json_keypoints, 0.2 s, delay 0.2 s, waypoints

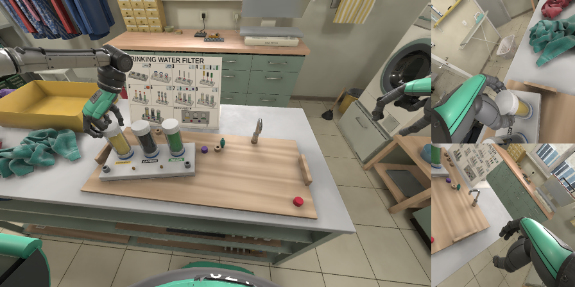R 458 -376 1131, 2 1 -100, 86 50 2, 44, tips 15 17 124, 24 76 125, 7 76 126, -10 40 66, -21 39 60. L 459 410 1030, 0 1 -100, 78 -63 0, 56, tips 15 -11 124, 24 -81 125, 6 -81 125, -10 -40 61, -21 -39 55. Base. Head 7 45. Camera 99 10 1393, 67 9 -74, 12 -99 -1
{"right": {"points": [456.1, -377.2, 1250.7, 430.6, -392.5, 1130.0, 486.2, -360.0, 1131.4], "thumb": [14.9, 16.8, 124.2], "index": [23.7, 76.1, 125.1], "middle": [6.5, 76.3, 125.6], "ring": [-9.9, 40.2, 65.9], "little": [-21.1, 39.4, 59.5]}, "left": {"points": [458.0, 409.8, 1149.7, 487.9, 386.7, 1029.7, 429.1, 434.2, 1029.7], "thumb": [15.1, -10.8, 124.4], "index": [24.1, -81.5, 125.5], "middle": [6.3, -81.3, 125.3], "ring": [-9.5, -39.6, 61.0], "little": [-21.4, -39.5, 54.6]}, "base": [0.0, 0.0, 0.000], "head": [0.125, 0.784]}

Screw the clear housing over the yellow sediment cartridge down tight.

{"right": {"points": [455.9, -377.3, 1251.0, 430.1, -392.9, 1130.4, 486.5, -359.9, 1131.7], "thumb": [15.2, 16.3, 123.8], "middle": [6.5, 76.2, 125.6], "ring": [-10.0, 40.3, 65.9], "little": [-21.6, 38.6, 59.6]}, "left": {"points": [457.7, 410.4, 1149.6, 490.9, 384.0, 1029.6, 425.4, 437.9, 1029.5], "thumb": [15.2, -6.2, 124.4], "index": [24.2, -86.8, 125.5], "middle": [6.3, -86.7, 125.2], "ring": [-9.5, -40.5, 64.2], "little": [-21.3, -39.5, 57.8]}, "base": [0.0, -0.3, 0.000], "head": [0.134, 0.780]}
